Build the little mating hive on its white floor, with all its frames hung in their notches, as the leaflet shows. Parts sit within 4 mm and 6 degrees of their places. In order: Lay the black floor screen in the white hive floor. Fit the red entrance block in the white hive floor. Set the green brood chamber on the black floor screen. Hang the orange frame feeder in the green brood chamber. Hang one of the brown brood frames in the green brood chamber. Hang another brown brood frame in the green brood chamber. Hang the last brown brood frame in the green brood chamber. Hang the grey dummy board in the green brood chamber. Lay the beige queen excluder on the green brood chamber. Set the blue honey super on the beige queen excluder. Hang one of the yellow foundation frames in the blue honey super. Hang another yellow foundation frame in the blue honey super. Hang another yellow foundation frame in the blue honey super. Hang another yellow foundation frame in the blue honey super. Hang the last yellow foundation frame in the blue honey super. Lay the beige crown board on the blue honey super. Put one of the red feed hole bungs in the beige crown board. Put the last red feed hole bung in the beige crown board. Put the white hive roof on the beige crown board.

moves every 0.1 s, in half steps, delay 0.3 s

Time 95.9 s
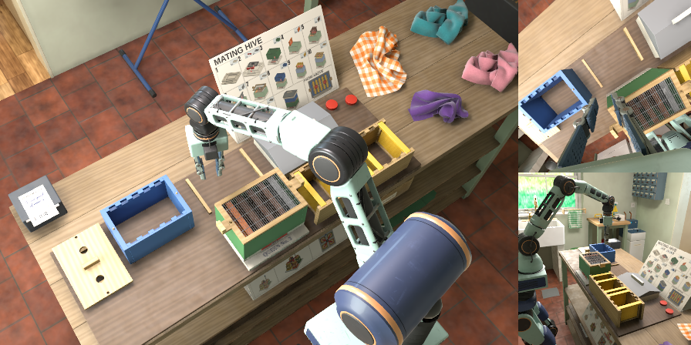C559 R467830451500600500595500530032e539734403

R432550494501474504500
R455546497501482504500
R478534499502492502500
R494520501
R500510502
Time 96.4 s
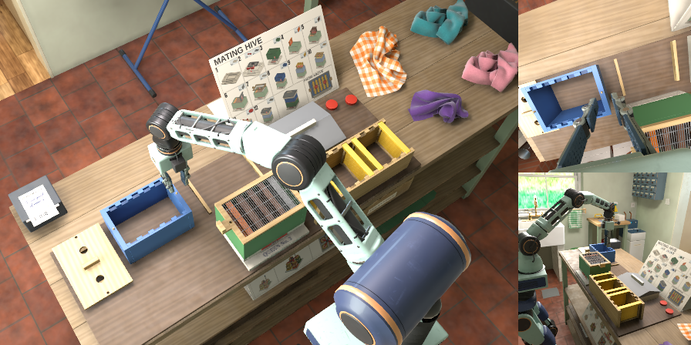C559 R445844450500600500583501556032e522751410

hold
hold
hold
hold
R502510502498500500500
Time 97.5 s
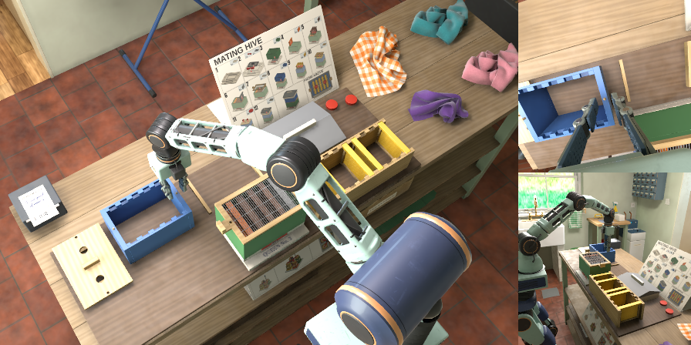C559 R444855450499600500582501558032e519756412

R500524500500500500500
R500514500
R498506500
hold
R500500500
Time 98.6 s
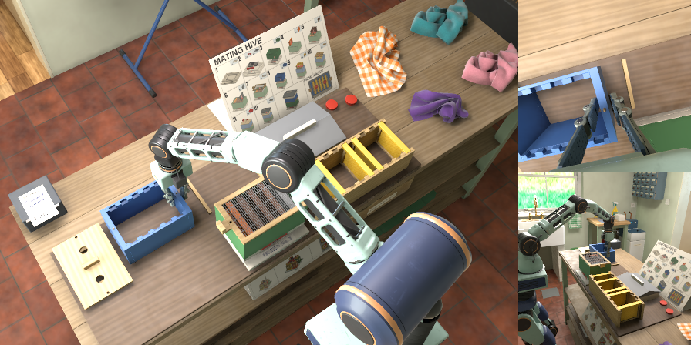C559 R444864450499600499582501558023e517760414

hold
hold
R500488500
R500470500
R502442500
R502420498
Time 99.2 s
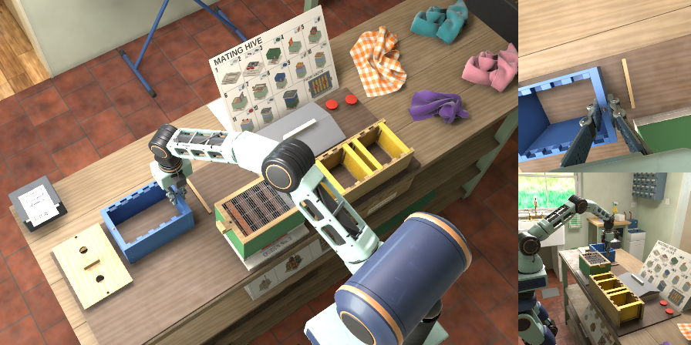C559 R444863450499600500582501558013e517760413

R510400498
R518390501496500503500
R531390501
R545396501
R561408501e563442488
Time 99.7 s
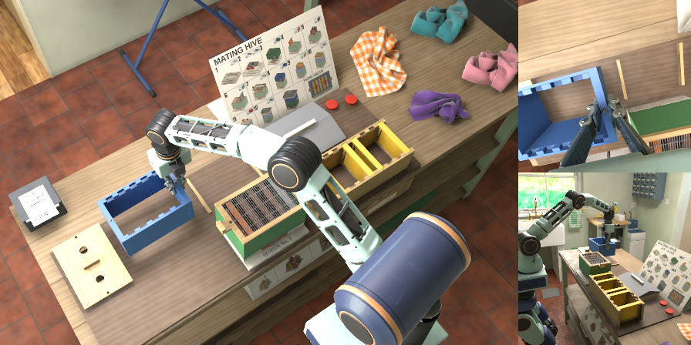C559 R445845450500600500582500558014e520753410

R575420500e573442487
R591438502496500503500e578440478
R602452502
R606470504
R608484503
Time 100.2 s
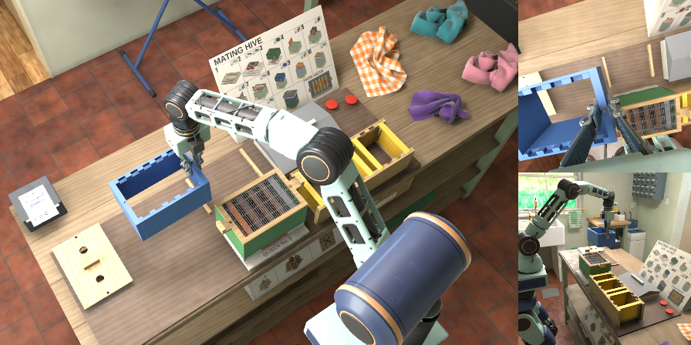C559 R463819451499600499581501558014e538735405

R610494503498502500500
R614498502496502503500
R612504503
R610506503
R609512501
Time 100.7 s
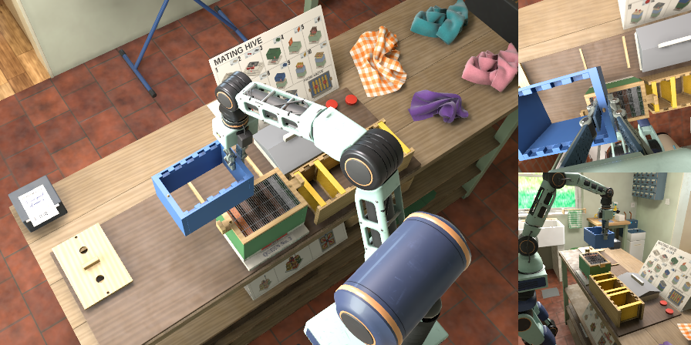C559 R493815451498600499581502558014e557723394

R604516502
R585524503
R559528503
R530526499
R510518500
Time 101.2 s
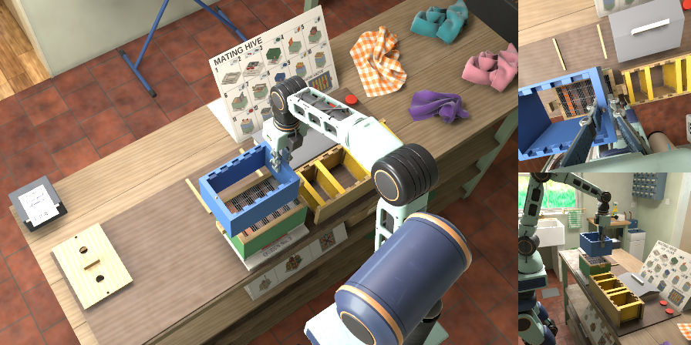C559 R521820452498600498581502558014e567719383

hold
hold
R498498498499500504500
R500498498497500505500
hold
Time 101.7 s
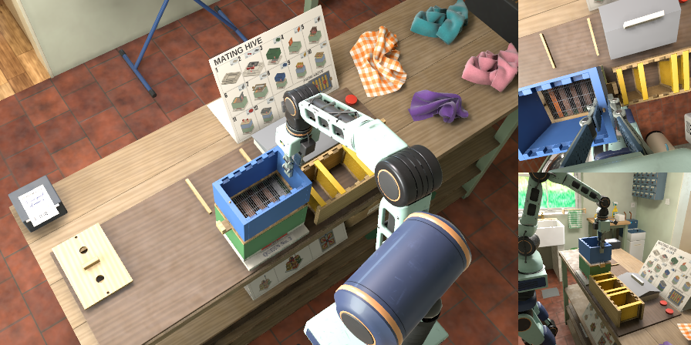C559 R525824452499600498582502558014e567719384

hold
hold
R498502500
R498508500500500502500
R498514500
R500518500
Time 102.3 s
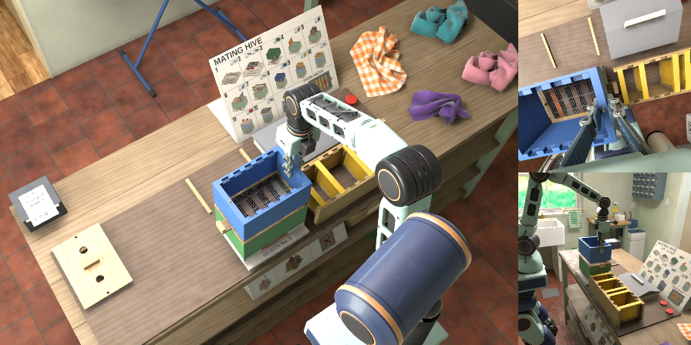C559 R525824452498600498582503558014e567719384

R500516500
R500508500
R500502500
hold
hold
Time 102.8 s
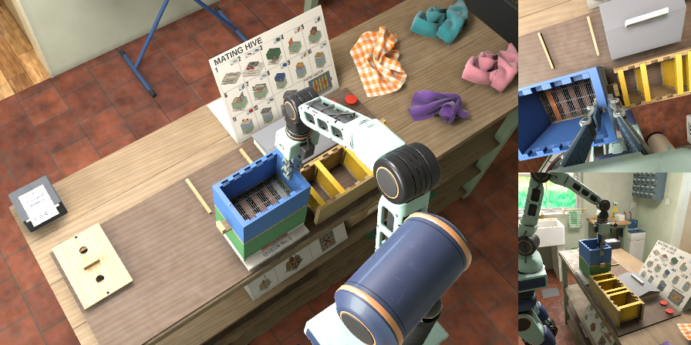C559 R524828452498600498582502558014e567719385

R500502500500500500514
R500500500
hold
R500498500
hold
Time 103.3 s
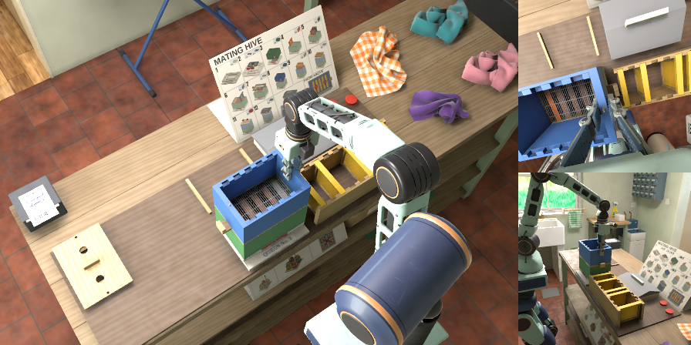C559 R524829452499600499581502558025e567719386

hold
R500488500
R500472500
R500448498
R502432500
R510432500
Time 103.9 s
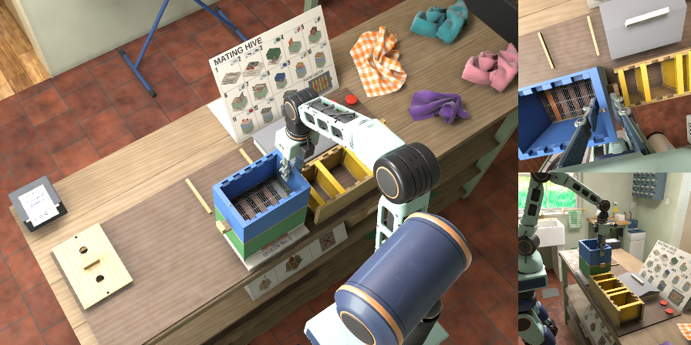C559 R524827452498600498581502558028e567719384

R520446499
R540470500500500498500
R557496501502500498496
R559528503
R551556502
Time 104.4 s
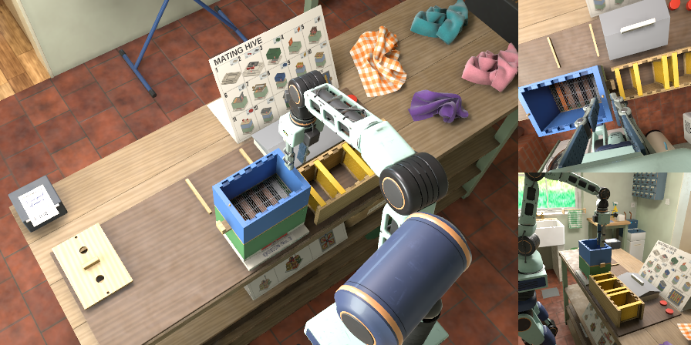C559 R527811452499600499582502558028e570717377

R537580502500500498500
R522596501
R514604500
R510600500
R506586501
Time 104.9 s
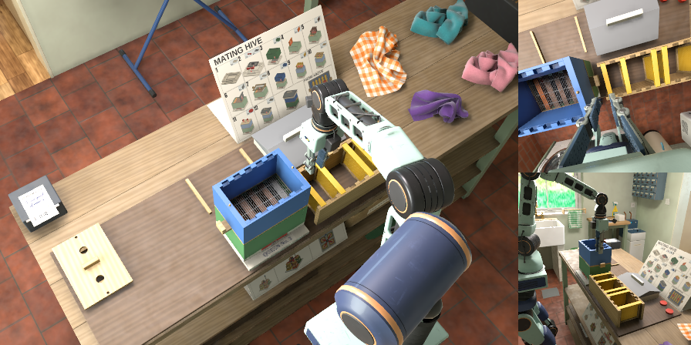C559 R541824452500600499581501558024e570718379

R502564500
R500540500
R500522500
hold
R500502500
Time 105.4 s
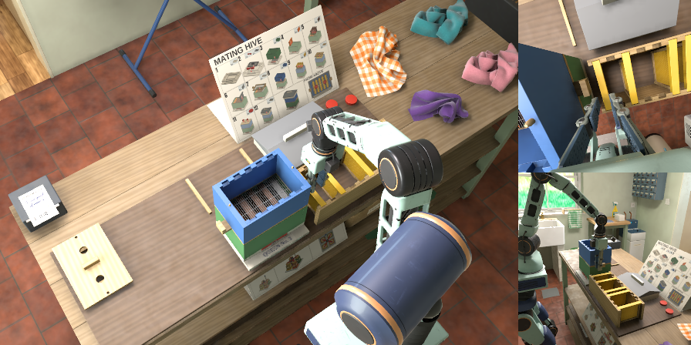C559 R542846452500600499581501558024e569720389

R500500500
hold
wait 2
R500512500e506504511
R500526502
R500530502
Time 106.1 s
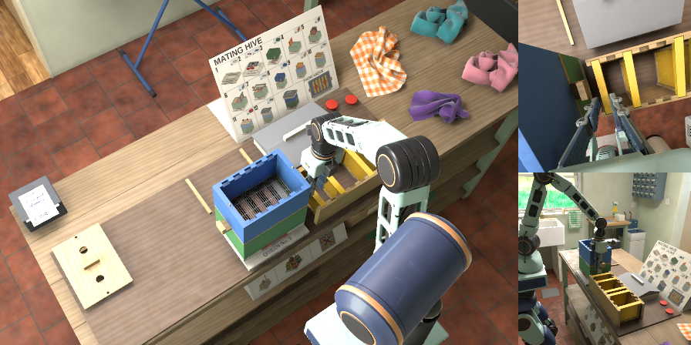C559 R542849452500600499581501558024e568721391

R498526500
R500520500
R500512500
hold
hold
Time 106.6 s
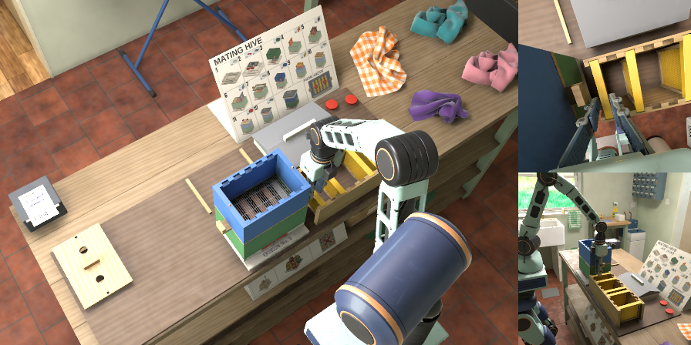C559 R542855452500600499581501558024e568723396

R500500500500500500476
hold
hold
hold
hold
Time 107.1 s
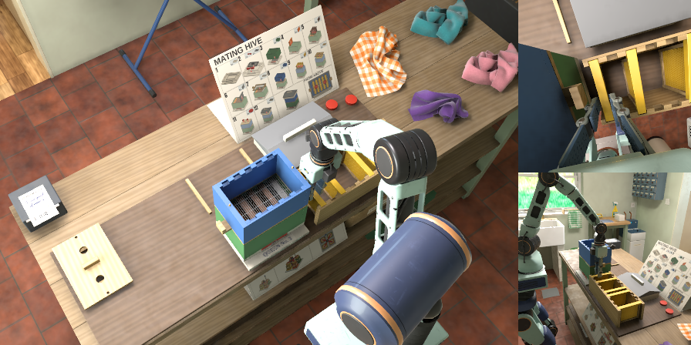C559 R542856452500600499581501558023e568723397

hold
R500488500
R500472500
R500448500
R500430500
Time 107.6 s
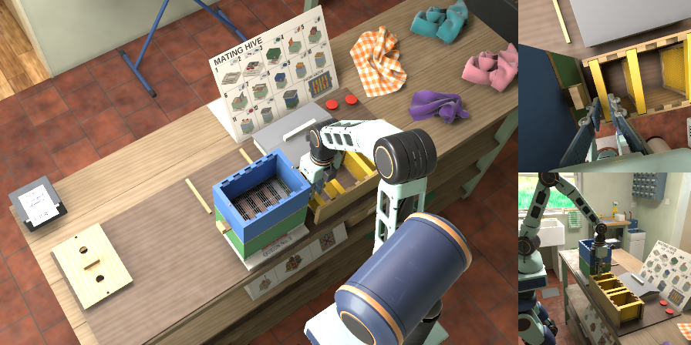C559 R542856452500600499581501558017e568723396

R500418500
R500416498
R498410500
R498408498
R498402498
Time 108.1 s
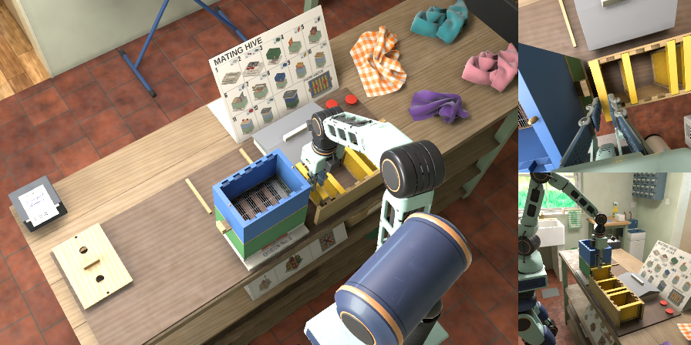C559 R542839452500600500581500558017e570718384

R495398497
R491394493
R485396492
R478398489
R471400482
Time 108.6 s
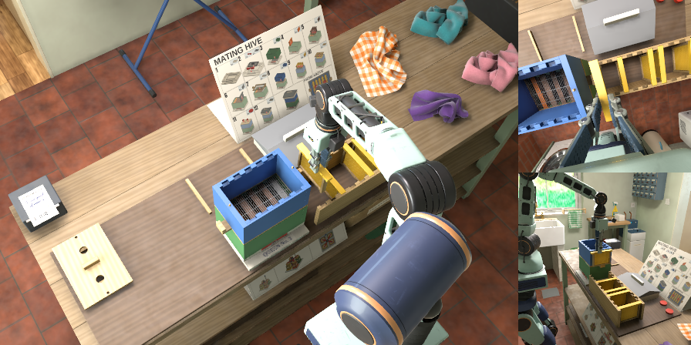C559 R542815452500600500581500558017e572717374

R458408474
R442420467
R427444459498498500500
R418472452
R411498449
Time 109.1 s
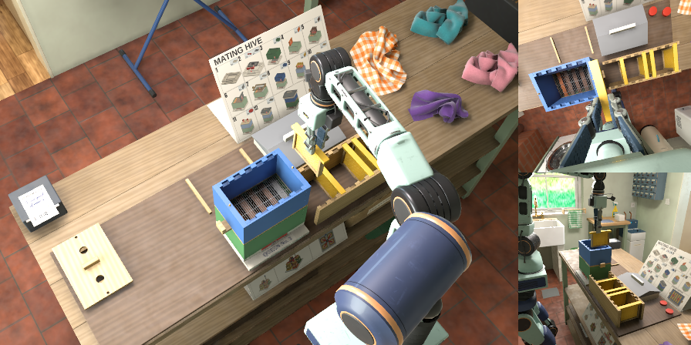C559 R533785447500600500582500558017e572716367

R409518449
R409530447
R413534449
R420538454
R431546460
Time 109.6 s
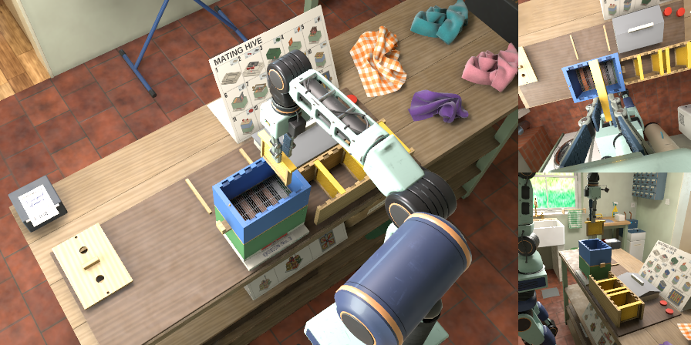C559 R510782434501600499581500558017e569716369

R456552475
R478560487
R493572497
R500582500500500500500
R500578500
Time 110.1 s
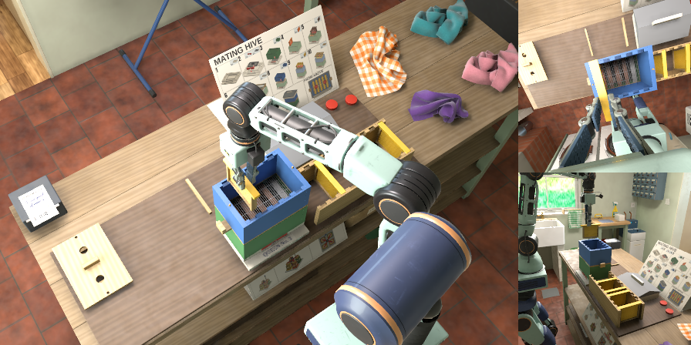C559 R492795424500600499581500558017e565717374

R500564500
R502542500
R502524500
hold
R500502500
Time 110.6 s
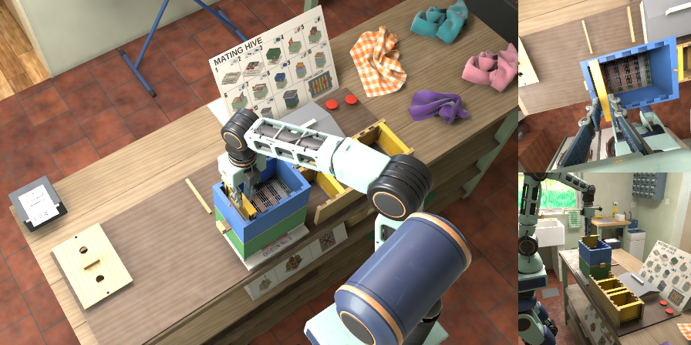C559 R492813423500600499581500558017e563718377

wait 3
R498502500
R498504500500502500500
R498506500
R498508500
R500508502
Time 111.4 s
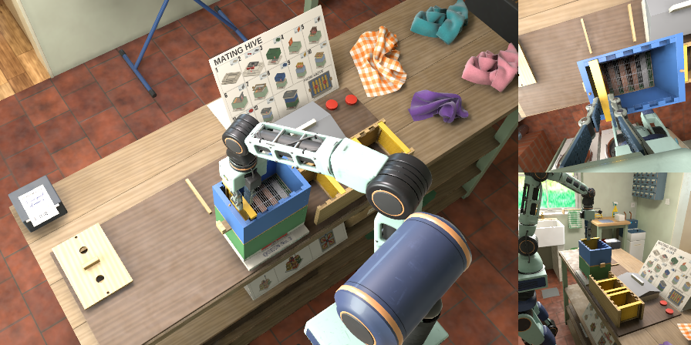C559 R492816423500600499581501558017e562718378

R500508502
R500508502
R500510500
R500510500
R502508500
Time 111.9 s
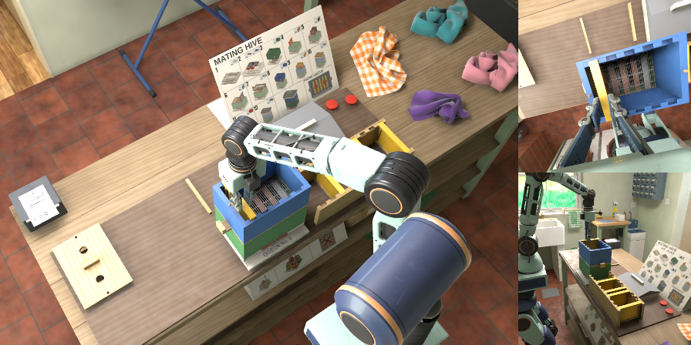C559 R492818424500600499582501558017e562718379

hold
hold
hold
R500500502500500500510
R502500502500500500505
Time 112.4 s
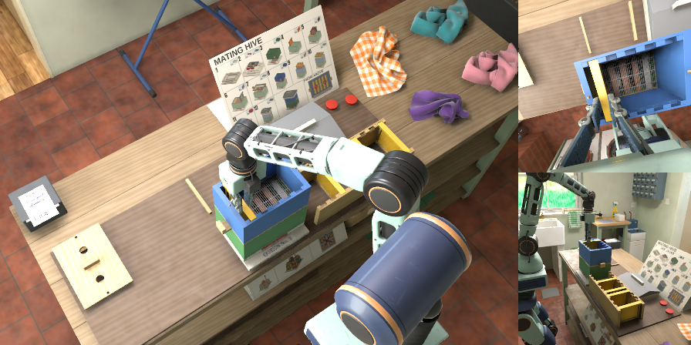C559 R492820423500600499582501558017e561719380

hold
hold
hold
R498486500
R502470502
R516456510
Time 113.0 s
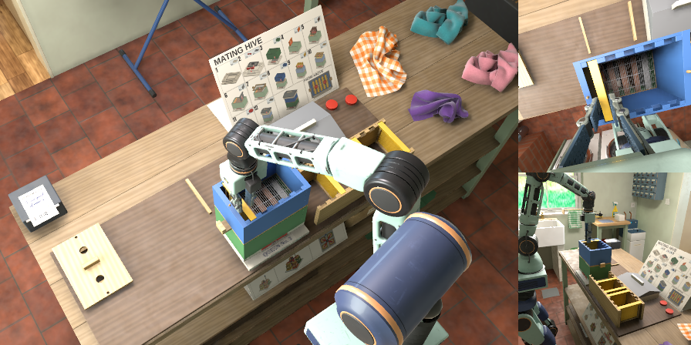C559 R492820424500600499582501558022e561718379

R532452521
R557460542
R579476554
R591488563500500500500
R593498564
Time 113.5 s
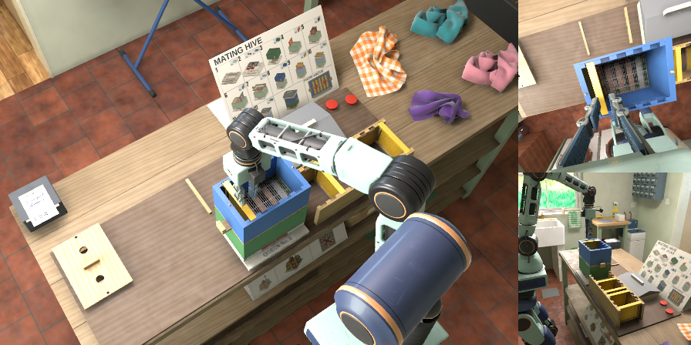C559 R495812426500600499582501558022e564718376

R593504566
R591510565
R591518565
R589526563
R584540560
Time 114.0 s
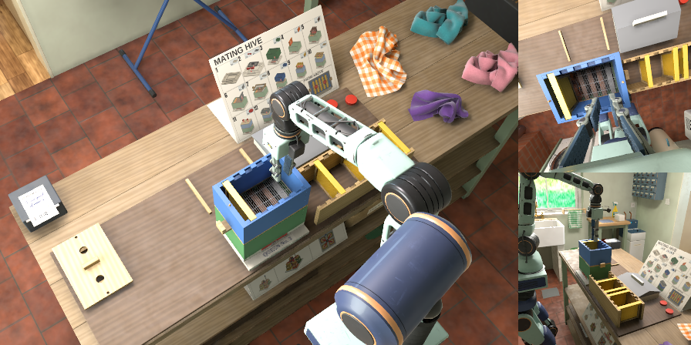C559 R522809444499600499581501558022e569717374

R580552556
R571570550e513510547
R559582541
R545596531
R530600522
